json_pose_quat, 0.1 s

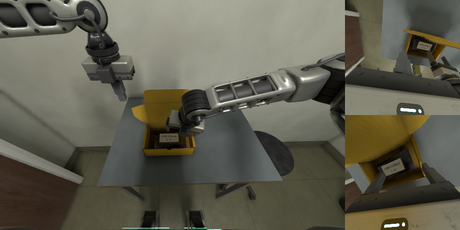R 385 -38 920, 29 9 -95, -15 -98 -13, 100. L 417 164 1071, -1 0 -100, 3 -100 0, 0. Base. Head 0 48. Camera 119 0 1311, 67 0 -74, 0 -100 0
{"right": {"position": [0.385, -0.038, 0.920], "rotation": [0.056, -0.985, 0.084, -0.141], "gripper": 0.100}, "left": {"position": [0.417, 0.164, 1.071], "rotation": [0.000, -1.000, -0.014, 0.004], "gripper": 0.000}, "base": [0.000, 0.000, 0.000], "head": [-0.001, 0.837]}

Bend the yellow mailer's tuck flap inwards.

{"right": {"position": [0.392, -0.095, 0.929], "rotation": [0.114, -0.972, 0.192, -0.078]}, "left": {"position": [0.434, 0.124, 1.088], "rotation": [0.000, -1.000, -0.013, 0.003], "gripper": 0.001}}
